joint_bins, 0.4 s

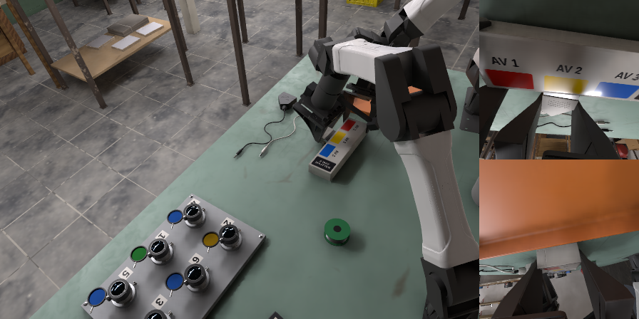R joints 22 1 133 18 54 -49, 331 -110 21, 12 68 -72, -99 17 0, 60. L joints 47 44 66 54 103 31, 400 -47 21, 34 -5 -94, 24 97 4, 46. Camera 188 621 658, 42 -56 -71, -87 -48 -14

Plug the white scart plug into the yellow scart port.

128 128 128 129 127 126 169 124 140 108 149 116 133 123
